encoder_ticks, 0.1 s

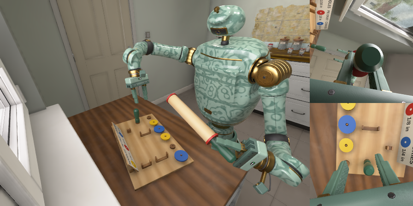R joints 118 30 -102 88 -94 91 -76, 551 -104 177, -1 24 -97, 97 23 5, 50. L joints 6 17 32 113 136 -80 -122, 468 309 161, 65 -73 23, 1 31 95, 25. Torso joints 251. Base. Camera 807 528 520, -41 -78 -48, -87 49 -5
3395,2395,889,3046,977,3085,1178,50,2115,2236,2410,3338,3597,1136,659,25,251,0,0,2048

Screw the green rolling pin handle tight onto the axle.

3417,2364,826,3009,932,3130,1135,50,2115,2233,2410,3337,3600,1138,658,1,251,0,0,2048
